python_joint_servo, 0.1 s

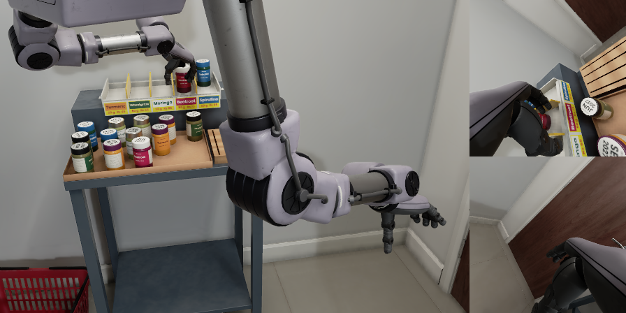R joints 3 6 72 165 28 -166, 514 -245 791, 18 -20 -96, 98 -6 20, 96, tips 15 -12 123, 26 105 124, 5 106 125, -16 106 122, -40 102 103. L joints -11 40 103 11 -55 6, 442 531 981, 2 40 -91, -100 6 1, 56, tips 15 -11 125, 24 -82 126, 5 -82 126, -11 -40 66, -27 -37 59. Torso joints 610. Base. Camera -239 -592 1365, 56 69 -45, 77 -63 -2
right.servo_j([0.053, 0.104, 1.256, 2.871, 0.489, -2.906])
right.gripper.move(0.096)
right.move_thumb(0.015, -0.012, 0.123)
right.move_index(0.026, 0.105, 0.124)
right.move_middle(0.005, 0.106, 0.125)
right.move_ring(-0.016, 0.106, 0.122)
right.move_little(-0.040, 0.102, 0.103)
left.servo_j([-0.192, 0.690, 1.799, 0.201, -0.958, 0.099])
left.gripper.move(0.056)
left.move_thumb(0.015, -0.011, 0.125)
left.move_index(0.024, -0.082, 0.126)
left.move_middle(0.005, -0.082, 0.126)
left.move_ring(-0.011, -0.040, 0.066)
left.move_little(-0.027, -0.037, 0.059)
torso.move(0.610)
base.move(0.000, 0.000, 0.000)

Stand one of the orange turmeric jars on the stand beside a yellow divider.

right.servo_j([0.053, 0.105, 1.256, 2.870, 0.488, -2.905])
left.servo_j([-0.285, 0.554, 1.843, -0.060, -1.015, 0.299])
left.move_index(0.023, -0.082, 0.126)
left.move_little(-0.027, -0.038, 0.059)
